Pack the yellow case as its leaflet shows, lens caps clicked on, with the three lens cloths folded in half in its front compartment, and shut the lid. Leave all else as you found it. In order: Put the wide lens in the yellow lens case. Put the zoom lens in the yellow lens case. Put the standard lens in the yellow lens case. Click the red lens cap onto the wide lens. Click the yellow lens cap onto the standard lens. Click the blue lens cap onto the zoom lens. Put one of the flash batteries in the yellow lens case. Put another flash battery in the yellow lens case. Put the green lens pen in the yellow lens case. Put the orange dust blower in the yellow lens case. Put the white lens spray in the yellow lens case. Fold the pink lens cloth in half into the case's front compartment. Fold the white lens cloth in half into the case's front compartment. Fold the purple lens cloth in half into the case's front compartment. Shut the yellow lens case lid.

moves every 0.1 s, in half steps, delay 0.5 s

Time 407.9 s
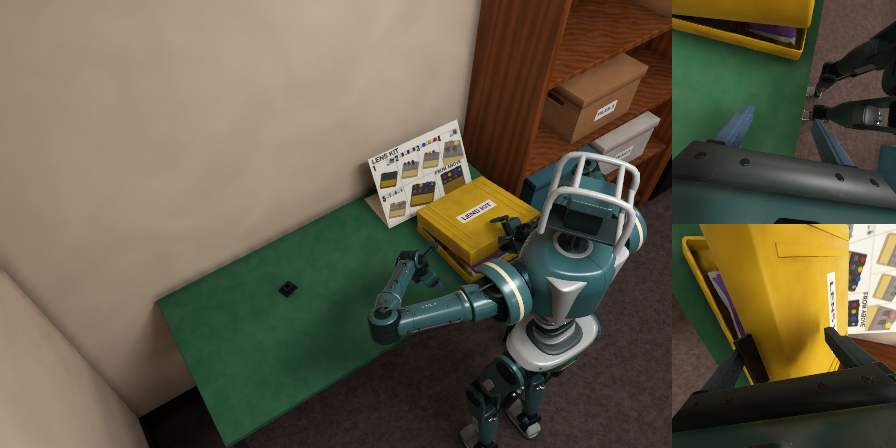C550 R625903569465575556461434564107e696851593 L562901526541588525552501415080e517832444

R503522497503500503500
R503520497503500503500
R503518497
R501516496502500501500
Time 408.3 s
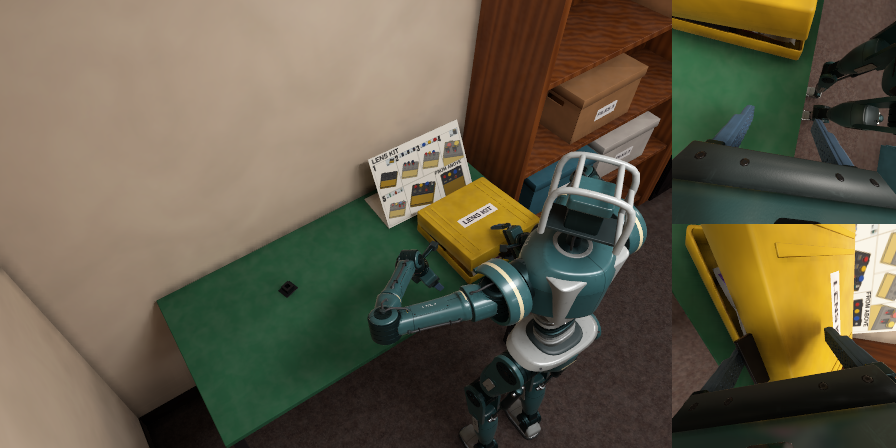C550 R626910568463572559463430561107e696857591 L562901526541588525552501415080e517832444

R501514498
R501512498
R503510499e494498500
R503508499500500500500e494498500
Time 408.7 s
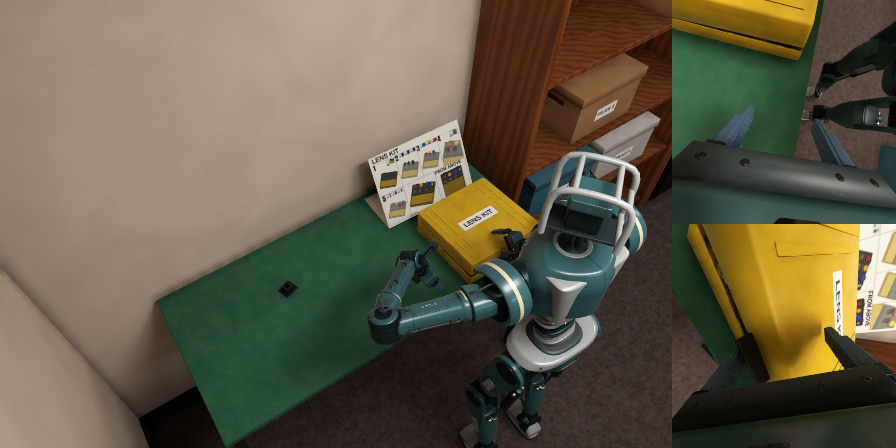C550 R627915567462569561464428559107e696861589 L562901526541588525552501415080e517832444

R501506498
hold
R501502498
hold
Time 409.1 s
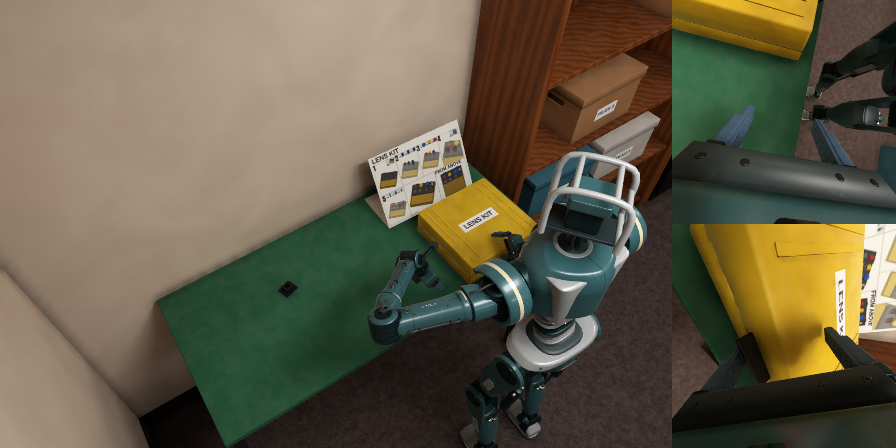C550 R627918566462569562464427559107e695863588 L562901526541588525552501415080e517832444

hold
hold
R501500496498500499500
R504498493497500497500
R508494488495500496500
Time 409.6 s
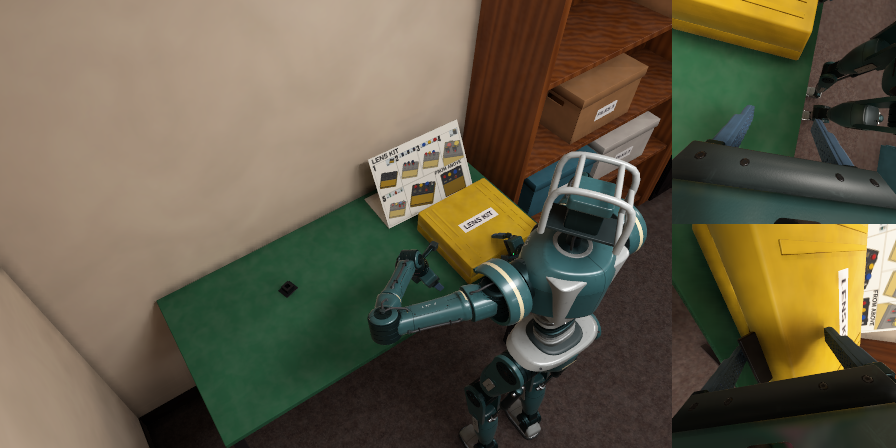C550 R628919566462569562464427559107e695863589 L562901526541588525552501415080e517832444

R512492483491500495500
R510488482486500491500
R507484485483500488500
R503478491479500487500
R501474492475500485500
R501470492474500483500
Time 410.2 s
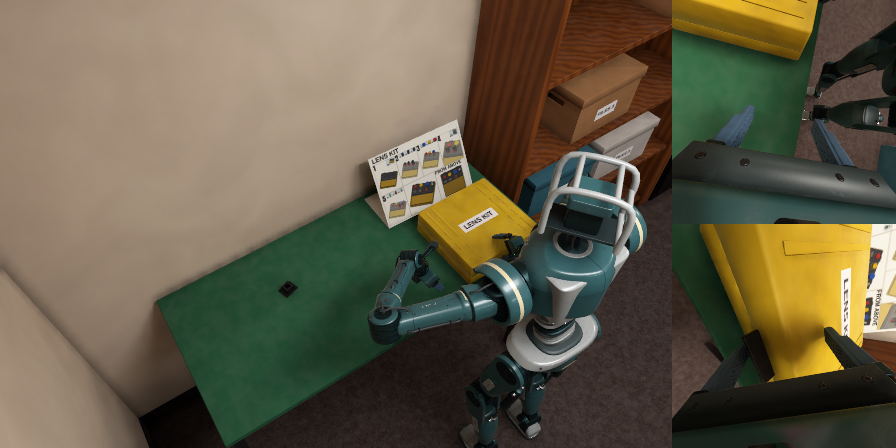C550 R628918564463571560463429560107e695863588 L562901526541588525552501415080e517832444

R499468496476500484500
R494464500475500485500
R492460504473500485500
R489454509474502483500
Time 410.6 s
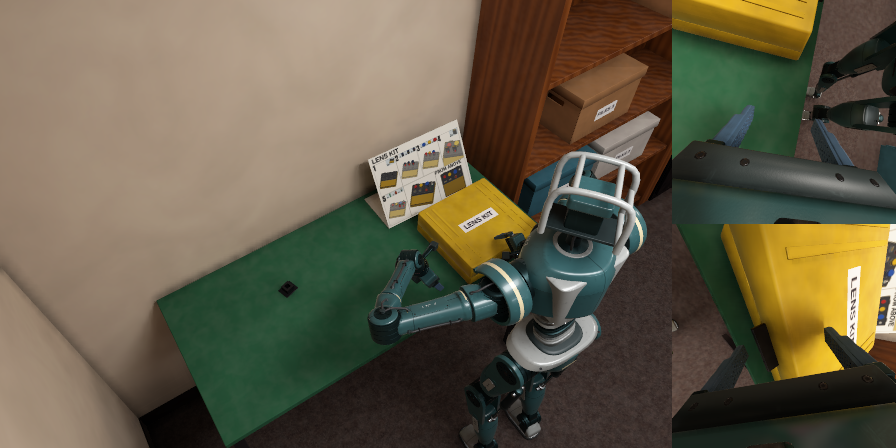C550 R630915561469580551458441569107e696860590 L562901526541588525552501415080e517832444

R486452510474500483500
R485448512473500485500e492458510
R487446513475500485500
R486442516479500487500
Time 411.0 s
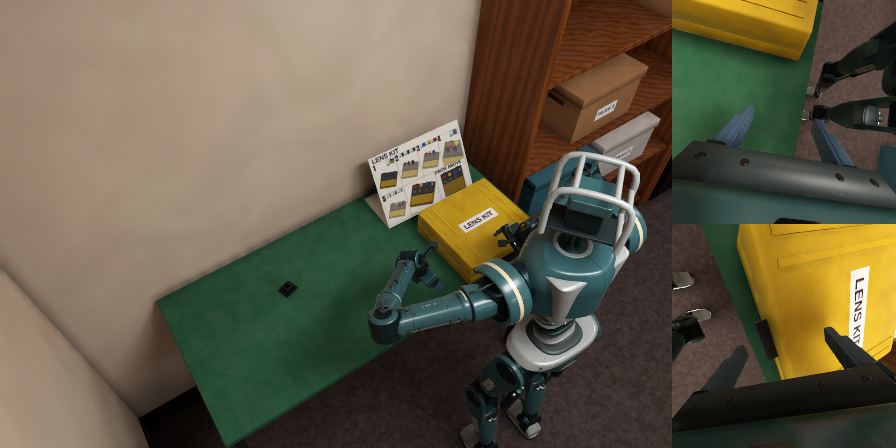C550 R630909560478590536452457577107e696853592 L562901526541588525552501415080e517832444

R485442518480500489500
R491454516485500493500
R495472509493500496500
R496486505497500497500
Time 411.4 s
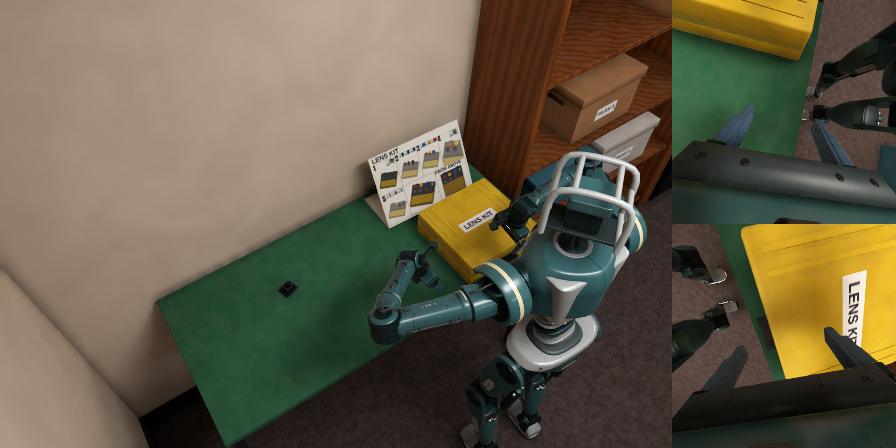C550 R627897563491598515448482584107e695845595 L562901526541588525552501415080e517832444

hold
hold
hold
hold
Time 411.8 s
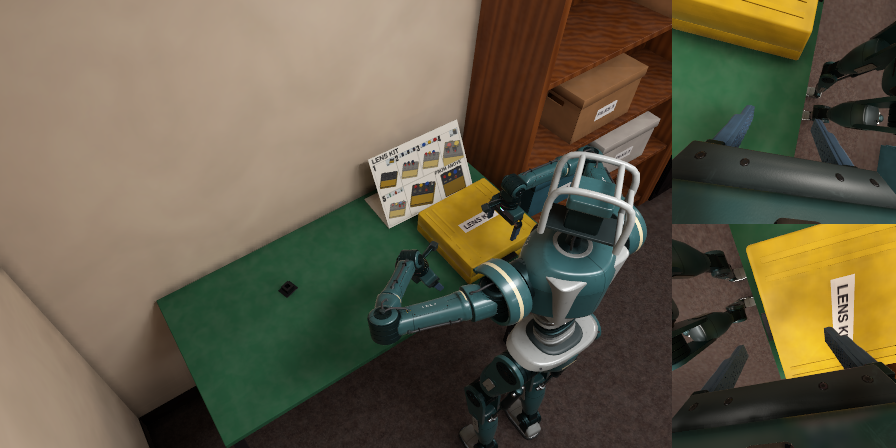C550 R624885566499600501447498585107e693838596 L562901526541588525552501415080e517832444

hold
hold
hold
hold
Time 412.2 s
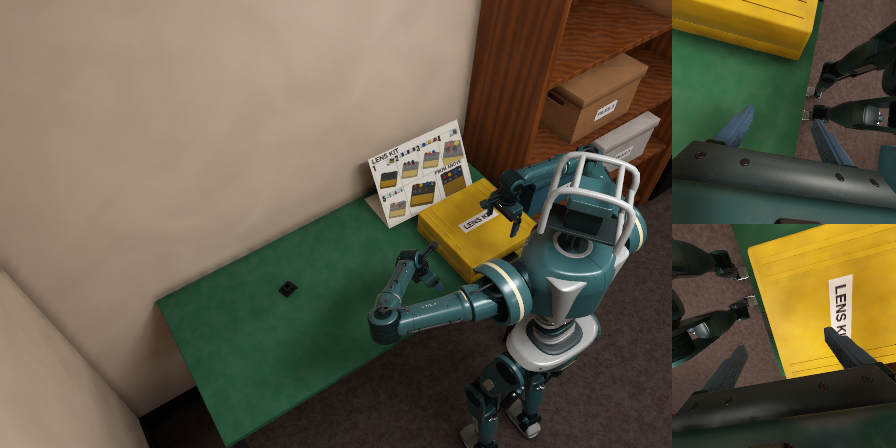C550 R624883567500600500447500585107e693837596 L562901526541588525552501415080e517832444

hold
hold
hold
hold
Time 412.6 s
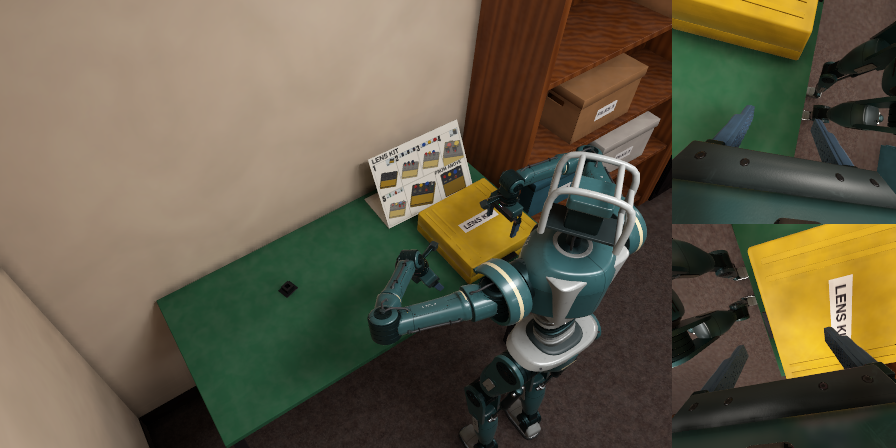C550 R624884567500600500447500585107e693837596 L562901526541588525552501415080e517832444

hold
hold
hold
hold
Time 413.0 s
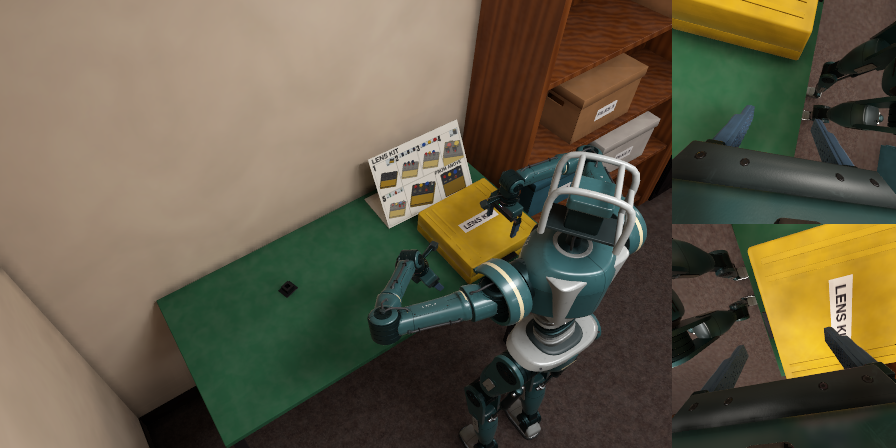C550 R624884567500600500447500585107e693837596 L562901526541588525552501415080e517832444

done
